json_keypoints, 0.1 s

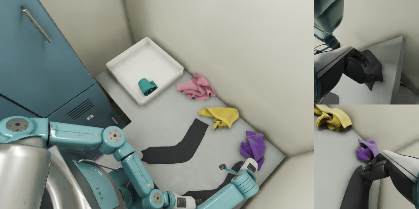R 633 -328 841, 0 0 -100, 100 -4 0, 0, tips 12 45 124, 21 44 123, 1 50 126. L 350 -282 827, 21 -19 -96, -71 64 -29, 36, tips 15 -21 124, 21 -72 125, 4 -72 126. Base. Camera 323 -181 1744, 23 37 -90, 76 -64 -7
{"right": {"points": [633.9, -327.8, 961.4, 623.3, -327.3, 841.4, 643.3, -328.2, 841.3], "thumb": [12.0, 44.9, 123.6], "index": [21.1, 44.1, 123.5], "middle": [1.5, 50.0, 125.7]}, "left": {"points": [325.0, -259.3, 942.3, 330.4, -264.2, 819.3, 370.4, -300.4, 835.3], "thumb": [15.1, -20.8, 124.0], "index": [20.7, -72.0, 125.0], "middle": [3.7, -72.1, 125.6]}, "base": [0.0, 0.0, 0.000]}

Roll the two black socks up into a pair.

{"right": {"points": [633.7, -327.8, 961.3, 623.1, -327.3, 841.3, 643.1, -328.2, 841.3], "thumb": [18.3, 71.1, 110.5], "index": [18.8, 29.1, 115.9], "middle": [4.7, 38.9, 119.7]}, "left": {"points": [325.0, -259.6, 939.4, 330.1, -264.3, 816.3, 370.4, -300.7, 832.4], "thumb": [14.8, -21.0, 124.0], "index": [20.6, -72.1, 125.0], "middle": [3.8, -72.1, 125.6]}, "base": [0.0, 0.1, 0.000]}
